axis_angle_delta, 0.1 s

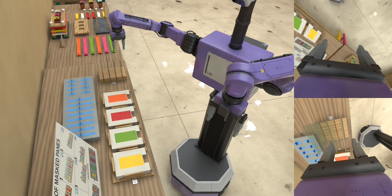R 226 -700 208, -2 1 -100, -84 54 3, 54. L 528 221 423, 0 0 -100, 0 100 0, 94. Base. Camera 1121 405 1054, -54 -50 -68, -70 72 2

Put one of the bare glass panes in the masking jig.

right position: -0.2 0.1 -1.9; rotation: 0.01 -0.98 -0.22 0.1; gripper: 3.0
left position: 0.0 0.0 0.0
